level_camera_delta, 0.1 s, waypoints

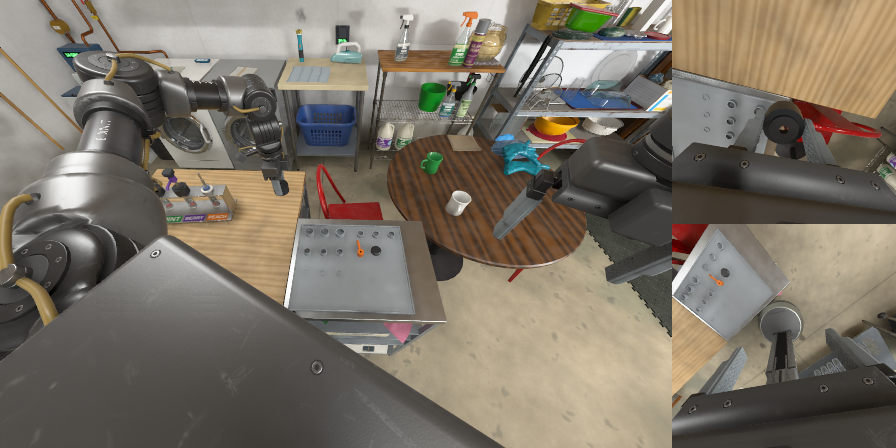R 266 232 138, 0 100 0, 87 0 -50, 110. L -189 527 559, 0 100 1, 0 -1 100, 50. Base. Head 30 53. Camera 1590, 0 80 60, 100 0 0

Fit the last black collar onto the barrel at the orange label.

R499500501500500500500 L407469522500477500494 B501500500 E502500
